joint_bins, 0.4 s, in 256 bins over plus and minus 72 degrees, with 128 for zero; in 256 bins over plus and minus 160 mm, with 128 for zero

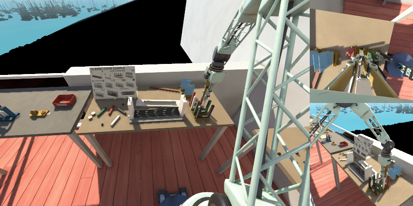R joints 19 41 101 0 38 71, 770 -255 160, 0 0 -100, -100 -1 0, 15. Torso joints 149. Base. Camera 62 205 783, 72 -5 -69, -7 -100 0

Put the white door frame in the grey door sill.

128 124 127 128 133 128 0 128 128 128 128
